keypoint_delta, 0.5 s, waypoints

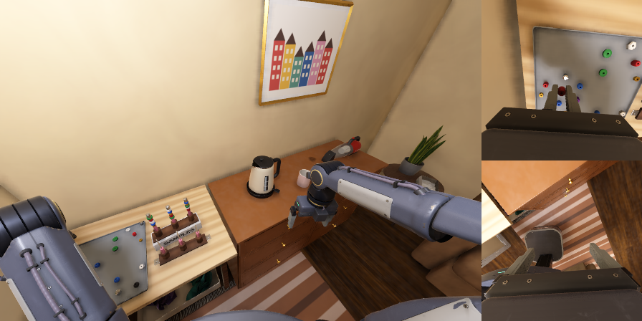R 233 505 318, 1 100 0, 100 -1 5, 110. L -663 670 275, 0 100 0, 89 0 46, 15. Base. Camera 1568, 0 60 80, 100 0 0

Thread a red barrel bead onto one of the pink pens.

R501500500499500500499500500 L613459511489499492514499506 B500500500
